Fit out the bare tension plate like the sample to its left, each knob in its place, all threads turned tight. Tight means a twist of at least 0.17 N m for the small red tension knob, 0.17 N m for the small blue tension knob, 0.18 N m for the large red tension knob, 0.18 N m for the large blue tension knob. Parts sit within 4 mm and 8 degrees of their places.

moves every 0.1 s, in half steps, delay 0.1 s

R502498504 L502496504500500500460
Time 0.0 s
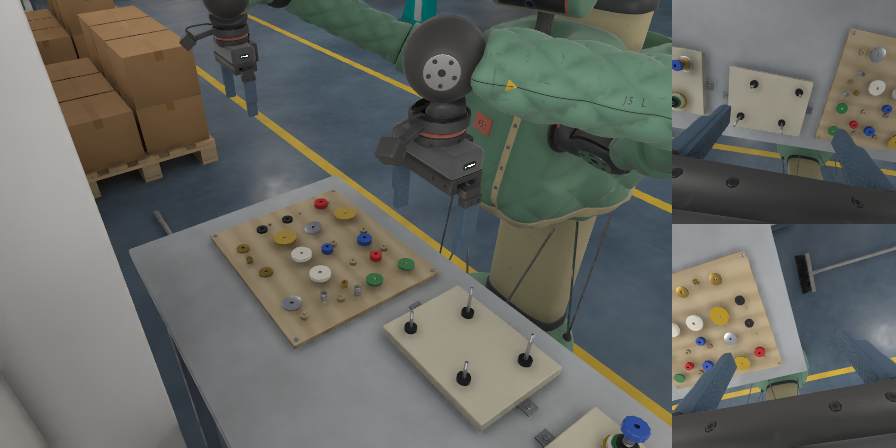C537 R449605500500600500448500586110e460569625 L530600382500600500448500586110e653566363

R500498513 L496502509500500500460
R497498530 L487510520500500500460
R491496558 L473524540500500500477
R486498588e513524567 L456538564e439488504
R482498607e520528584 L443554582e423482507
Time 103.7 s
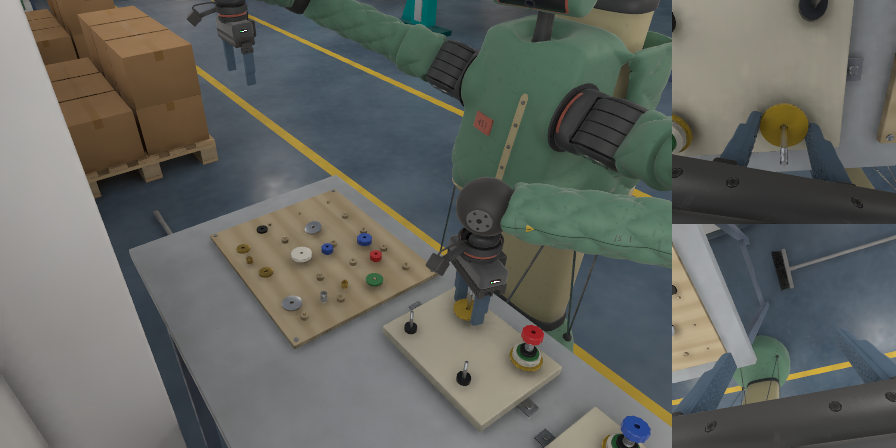C537 R442605543500600500448500585110e472583661 L555663404500600500472500596049e671596357

hold
hold
L503498501500500500510
L503498501500500500508
hold
hold
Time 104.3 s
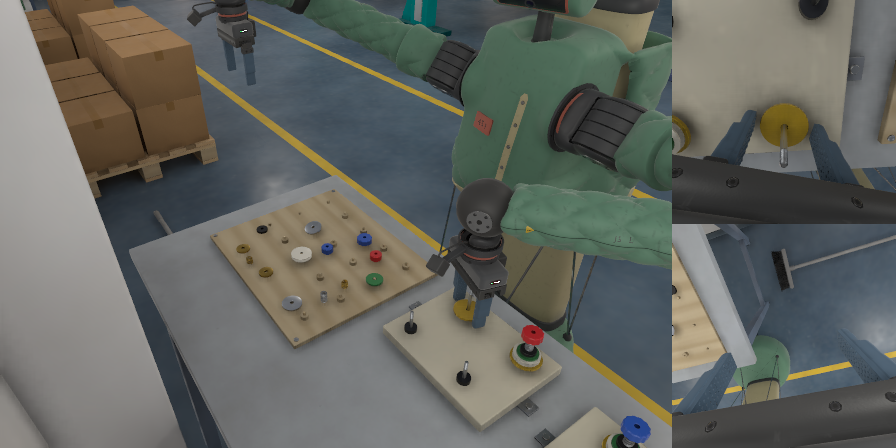C537 R442605543500600500448500586110e472583661 L555663404500600500472500596059e671596357

hold
hold
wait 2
L501482502
L501464502
L501438502
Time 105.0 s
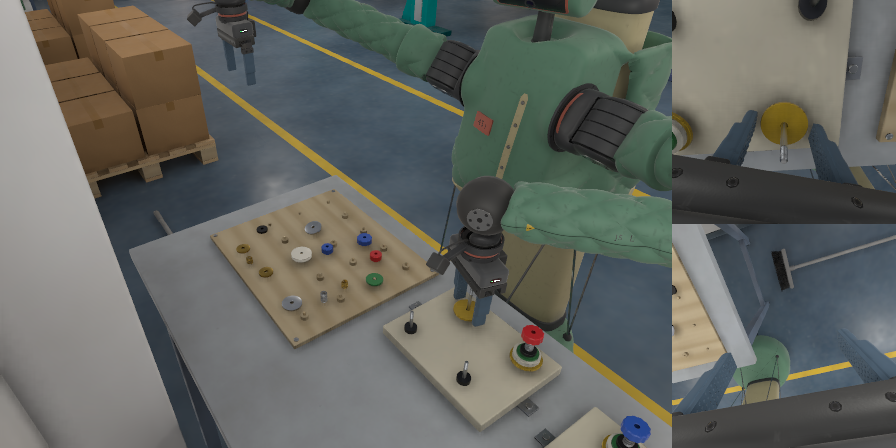C537 R442605543500600500448500586110e472583661 L555660404500600500472500596057e672595357

L499422503500500500494e496470504
L485428510
L466448521500496500500
L435478539500492500500
L408500553500490500500
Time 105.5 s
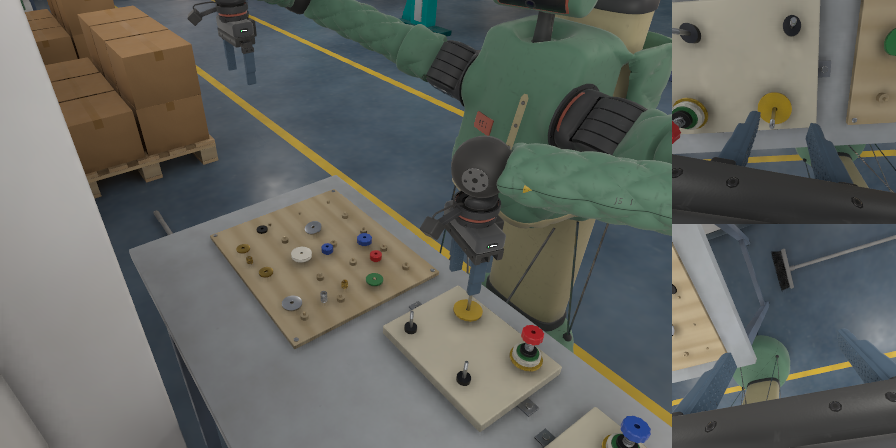C537 R442605543500600500448500586110e472583661 L548646408500600500469500595051e663586357

L393514562500490500500e352438507
L390518566500490500500
L389520569498490501500
L388522567499488503500e345472526
L391520563501488502500e353476533
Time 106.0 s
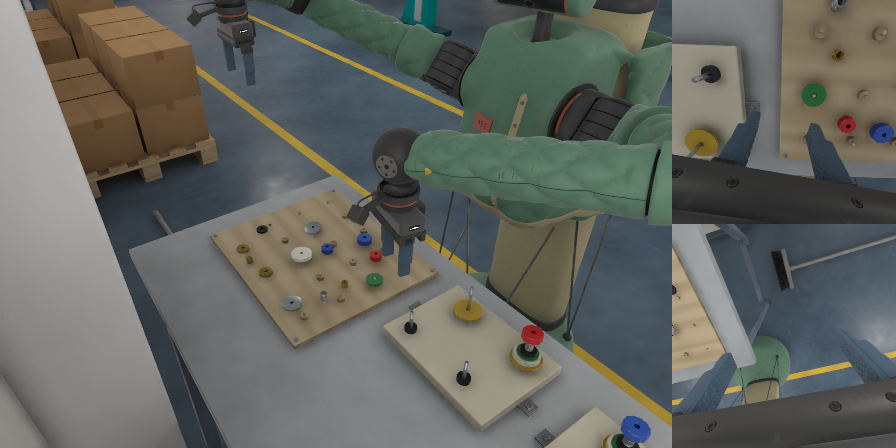C537 R442605543500600500448500585110e472583661 L519651425501600499460501592051e626573361

L389520564501488502500e354484539
L387520565501488502500e357492545
L389520564501490502500e363500548
L397518558501490502500e376504551
L408518553499490503500e390510548
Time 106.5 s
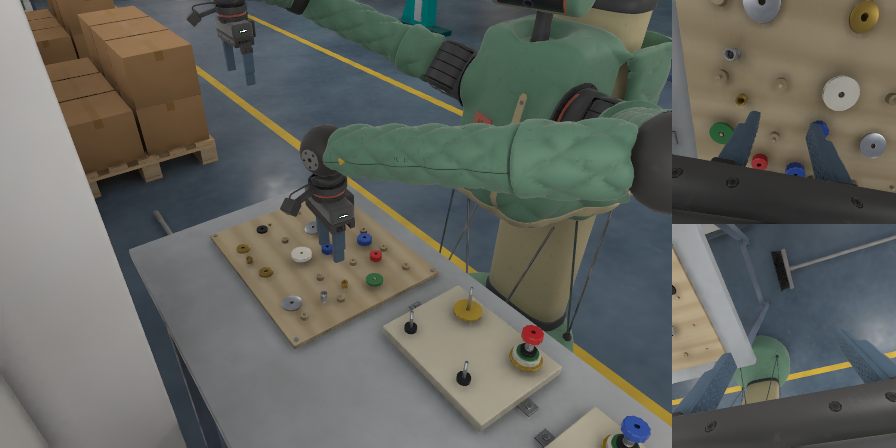C537 R442605543500600500448500586110e472583661 L489657442501600500451500587051e591570373

L436510537499492503500e421514535
L462506521e449510523
L484500508
hold
L502496499
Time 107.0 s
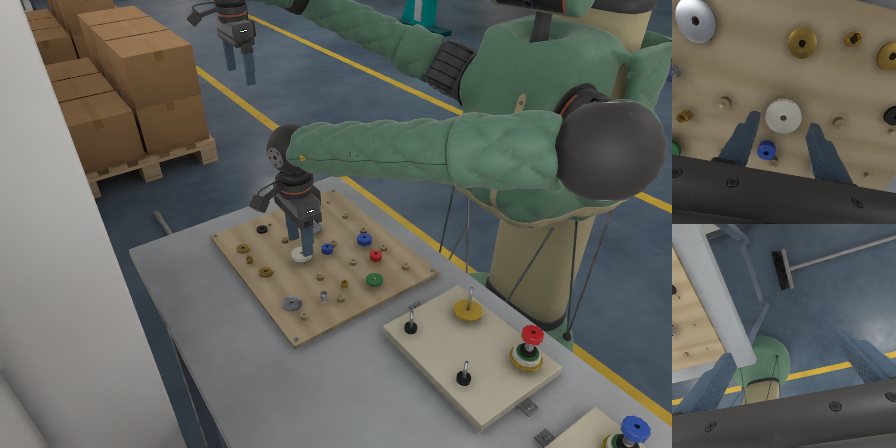C537 R442605543500600500448500585110e472583661 L479659447500600500448500586051e580570379

hold
hold
hold
L504498498
L505498497
hold
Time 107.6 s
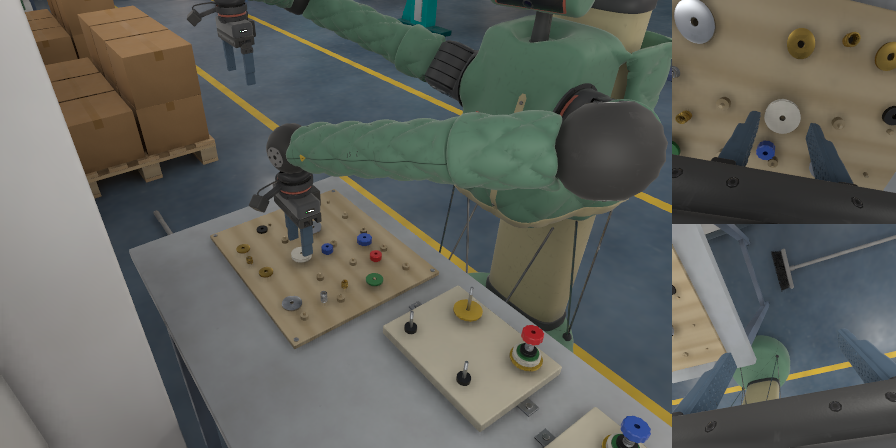C537 R442605543500600500448500586110e472583661 L479659447500600500448500586051e581570378

L504498498
hold
hold
L502510499
L502522499
L502526499
